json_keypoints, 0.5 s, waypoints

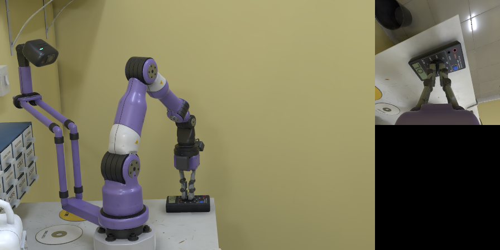R 278 67 793, 0 0 -100, 43 -90 0, 6. Camera -806 -1057 1391, 67 70 -25, 71 -70 -3
{"arm": {"points": [278.4, 66.9, 912.9, 272.8, 78.7, 793.0, 283.8, 55.2, 792.9]}}

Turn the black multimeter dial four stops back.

{"arm": {"points": [278.4, 66.9, 909.9, 278.6, 76.9, 789.9, 278.0, 56.9, 789.9]}}
